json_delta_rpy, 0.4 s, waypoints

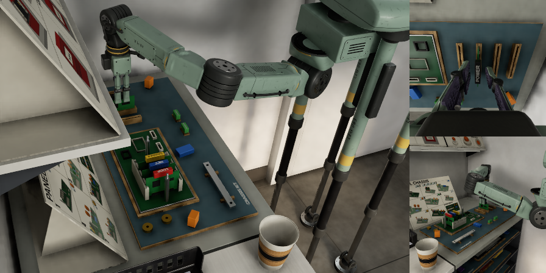R 723 -237 96, 0 0 -100, 1 -100 0, 32. Base. Camera 1024 915 932, -36 -68 -64, -91 41 8

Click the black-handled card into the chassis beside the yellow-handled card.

{"arm": {"position": {"x": -0.1, "y": 0.0, "z": 0.6}, "grip": 0.00}, "base": {"forward": -0.1, "left": 0.0, "turn_left": 0.0}}
